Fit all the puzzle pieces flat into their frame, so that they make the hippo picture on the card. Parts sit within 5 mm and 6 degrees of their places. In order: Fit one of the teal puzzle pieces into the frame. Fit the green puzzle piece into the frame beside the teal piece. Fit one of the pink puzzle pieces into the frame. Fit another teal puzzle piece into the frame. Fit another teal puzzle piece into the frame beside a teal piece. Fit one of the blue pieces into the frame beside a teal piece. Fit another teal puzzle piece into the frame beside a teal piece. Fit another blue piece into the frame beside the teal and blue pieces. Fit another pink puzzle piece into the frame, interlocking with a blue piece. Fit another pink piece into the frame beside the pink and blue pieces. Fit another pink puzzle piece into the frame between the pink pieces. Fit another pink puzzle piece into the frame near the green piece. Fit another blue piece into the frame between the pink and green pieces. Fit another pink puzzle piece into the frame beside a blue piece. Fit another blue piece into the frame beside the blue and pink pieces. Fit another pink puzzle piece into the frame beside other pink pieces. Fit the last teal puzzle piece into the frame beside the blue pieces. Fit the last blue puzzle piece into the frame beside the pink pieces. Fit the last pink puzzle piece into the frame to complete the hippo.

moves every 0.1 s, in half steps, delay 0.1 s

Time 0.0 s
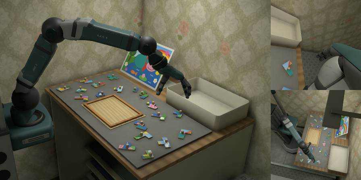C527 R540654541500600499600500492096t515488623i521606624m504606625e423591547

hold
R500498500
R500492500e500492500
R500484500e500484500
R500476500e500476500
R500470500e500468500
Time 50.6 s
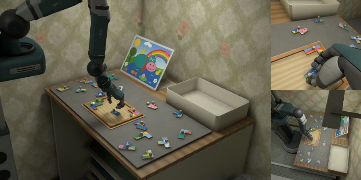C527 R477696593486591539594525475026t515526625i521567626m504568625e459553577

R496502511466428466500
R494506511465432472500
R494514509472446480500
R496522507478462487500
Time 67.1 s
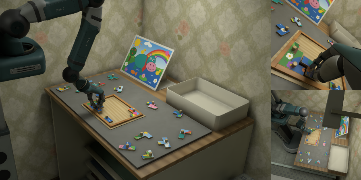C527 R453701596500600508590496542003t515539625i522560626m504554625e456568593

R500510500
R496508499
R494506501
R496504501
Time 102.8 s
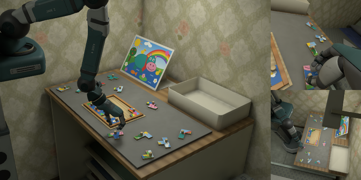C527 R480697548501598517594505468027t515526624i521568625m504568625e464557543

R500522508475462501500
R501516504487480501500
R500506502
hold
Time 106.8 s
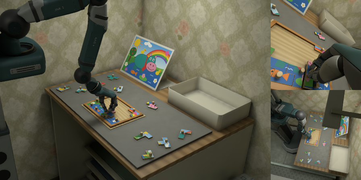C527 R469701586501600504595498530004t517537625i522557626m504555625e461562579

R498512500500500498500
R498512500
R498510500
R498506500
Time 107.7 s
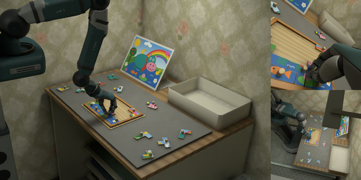C527 R469704586503600504595496531003t517538625i522557626m504555625e463567579

Rt500499500i500501500m500501500
R500500500t500497500i500503500m500503500
R500496500t500495500i500505500m500506500
R502492500t499488500i500512500m500511500
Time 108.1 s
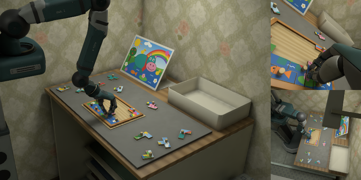C527 R469704586505600505595494531007t517536625i522559626m504557625e463568579

R515478507t499490500i499509500m500511500
R535468518500498500500t499494500i499505500m500507501
R568476535498496502500
R598490549498494502500i500499500
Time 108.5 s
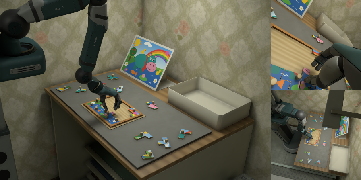C527 R474699589504600504595494532027t516526625i521568626m504568625e461562579

R609496556497494503500
R610498558497494503500
R610498558498496502500
R611498556498496502500
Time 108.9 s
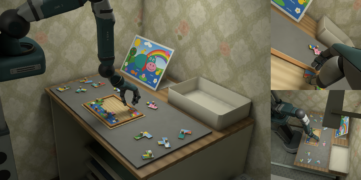C527 R498698601502600502593498536027t515526625i521568626m504568626e459559581

R609498556498496502500
R603502553498496502500
R581510542
R553516528500498500500
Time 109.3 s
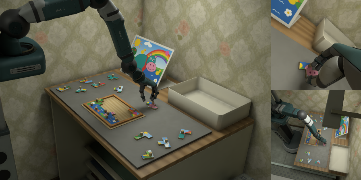C527 R521699613500600500592500538027t515526625i521568626m504568626e461565583

R526512514
R507504504
hold
hold
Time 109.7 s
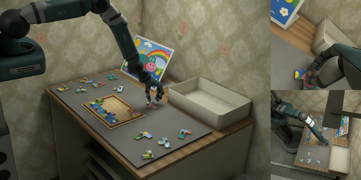C527 R526701616500600500592500539027t515526625i521568626m504568626e462571584

R502506498t500507500i500494500m500494500
R504512501
R502516500i500494499m500494499
R500518500t500506499i500493499m500494499
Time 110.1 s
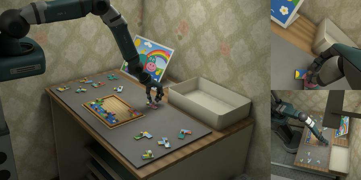C527 R527703616500600500592500539016t515532625i521563626m504563626e462573584

R500514500t500506500i500494500m500494500
R500510500i500496500m500495500
Rt500502500i500495500m500495500
Rt500502499i500499499m500499499
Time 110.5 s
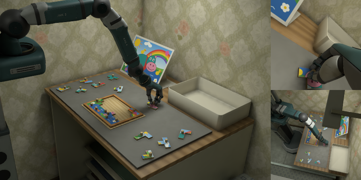C527 R527705616500600500592500539006t516536625i521557626m504557626e462575584

Rt500506498i500497499m500499499
hold
R500496500
R500472500m500498499
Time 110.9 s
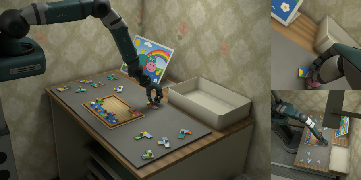C527 R527705616500600500592500539004t515537624i521557625m504557625e462575584

R499446496496494499500
R492434482481474494500
R484440468465452491500
R482464459454438494500
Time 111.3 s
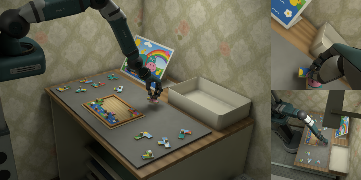C527 R526694612504599490586501551004t515538624i521557625m504557625e461566583

R481490455449432501500
R481502455449430510500
R483504454452430516500
R483502454454430525500
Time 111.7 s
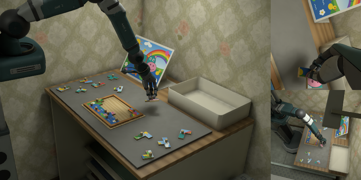C527 R522691602515590459550528582004t515538624i521557625m504557625e460559581

R485502454458430532500
R485502454465430540500
R485502454470430545500
R487500454477432550500
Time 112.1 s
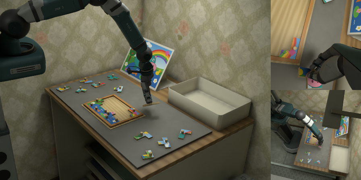C527 R518691591521580444492558581004t515538624i521557625m504557625e461562579

R488500452484434554500
R488500450494434556500
R486498448503432556500
R485498444514432552500
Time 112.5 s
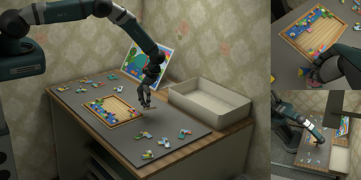C527 R516691580517584448433549556004t515538624i521557625m504557625e465573576

R485504444523434548500
R485526446528442541500
R485550454530452531500
R491556474519472518500
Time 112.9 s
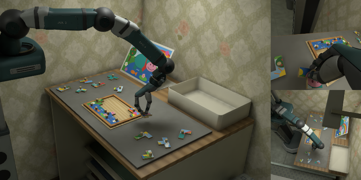C527 R512695568507595471403514522004t515538624i521557625m504557625e468585568

R497548493507490506500
R498530502
R500516500
R501510496498502500500
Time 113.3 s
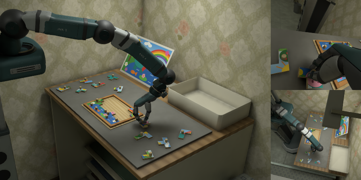C527 R511704566504597477401508514004t515538624i521557625m504557625e468598565

R501510494
hold
hold
hold
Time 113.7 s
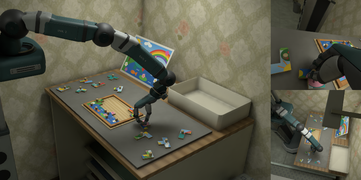C527 R511705565504597477401507515004t515537624i521556625m504557625e468600565

R500502500500500498500t500502499i500498499m500499500
R498500500501500496500t499500500i500500501m500500501
R498500500501500496500t500498500i500503500m500502500
R500500500t500496500i500505500m500505500
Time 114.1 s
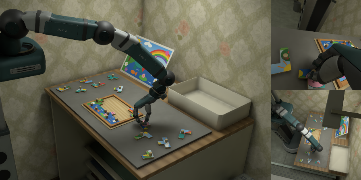C527 R511705565506597477402509515006t515536625i522557626m504556625e468598565

R500498500t500489500i500512500m500510500
R500490500498502500500i500509500m500511500
R500470502497506497500t500493500m500507500
R500456502491514494500
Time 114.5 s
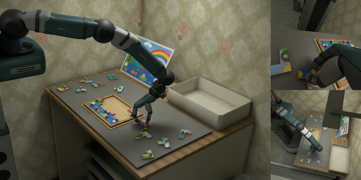C527 R511704565506597476402510516025t515527625i521567625m504567625e468596565

R499466504479536483500
R501484506471558473500
R501494506471566465500
R499500504476570460500
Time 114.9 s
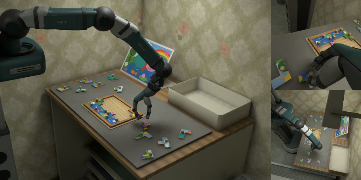C527 R512698566510590458415530543027t515526625i521567625m504568625e468584566

R500500500483570455500
R500500498492570453500
R500500498498570451500
R500500498504570450500
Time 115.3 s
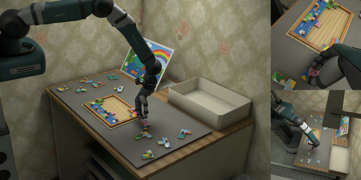C527 R512697566512580442470559575027t515526625i521567625m504568625e466567566

R500498498510570451500
R502498498516568454500
R502498498521568457500
R500498498527570461500
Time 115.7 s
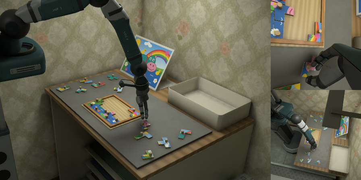C527 R512697566510582444525553581027t515526625i521567625m504568625e464560565

R500498498532572466500
R503498497535570471500
R503498495538570475500
R503500495543570480500
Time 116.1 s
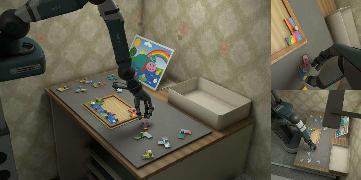C527 R512697565505592461575522562027t515526625i521567625m504568625e464557562

R501502494544570487500
R502506492542566493500
R502516492535552497500
R499524494523534499500
